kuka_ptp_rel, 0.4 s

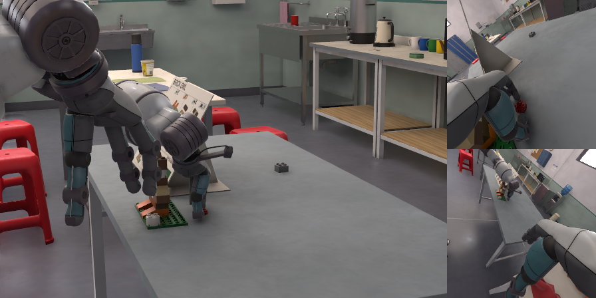R joints -16 58 61 123 -78 90 142, 385 -539 295, 1 0 -100, 66 75 0, 119, tips 21 -14 152, 30 130 154, 6 130 155. L joints 84 40 -88 99 39 -104 132, 697 244 -1, 0 1 -100, -31 -95 -1, 23, tips 24 -28 133, 25 -88 134, 8 -54 93. Torso joints 495. Base. Camera 278 -1437 554, 27 94 -22, 96 -28 -2

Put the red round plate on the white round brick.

R: PTP_REL {A1 0.01, A2 0.02, A3 0.01, A4 0.04, A5 0.00, A6 0.00, A7 0.05}
L: GRIP(6.5)
L: SET_thumb({thumb_x 0.9, thumb_y -8.2, thumb_z -3.0})
L: SET_index({index_x 2.0, index_y 7.7, index_z -3.2})
L: SET_middle({middle_x 0.0, middle_y 1.3, middle_z -4.3})
